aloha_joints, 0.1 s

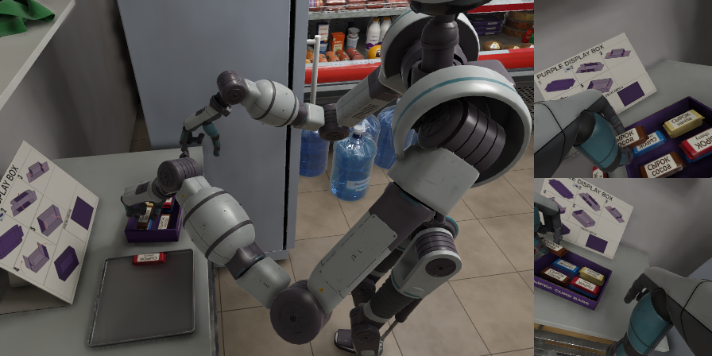R joints 35 27 -20 113 27 -88 27, 670 -175 139, -2 10 -99, 100 8 -1, 56, tips 22 6 153, 21 110 155, 9 54 93. L joints 42 25 -34 101 14 -76 50, 763 113 104, 14 -15 -98, -98 -17 -11, 12, tips 21 -36 153, 23 -83 154, 9 -54 84. Torso joints 556. Base. Camera 276 881 948, 12 -75 -65, -99 -15 -1
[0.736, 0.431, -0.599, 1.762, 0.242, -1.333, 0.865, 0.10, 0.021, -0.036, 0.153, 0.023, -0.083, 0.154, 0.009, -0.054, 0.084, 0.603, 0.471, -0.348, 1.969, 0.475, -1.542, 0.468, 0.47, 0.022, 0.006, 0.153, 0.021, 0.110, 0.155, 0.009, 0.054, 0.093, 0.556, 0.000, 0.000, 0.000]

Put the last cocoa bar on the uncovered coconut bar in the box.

[0.756, 0.369, -0.628, 1.691, 0.176, -1.296, 0.883, 0.00, 0.021, -0.040, 0.152, 0.023, -0.079, 0.154, 0.009, -0.054, 0.084, 0.602, 0.471, -0.348, 1.969, 0.475, -1.542, 0.468, 0.47, 0.022, 0.006, 0.153, 0.021, 0.111, 0.155, 0.008, 0.054, 0.093, 0.556, 0.000, 0.000, 0.000]
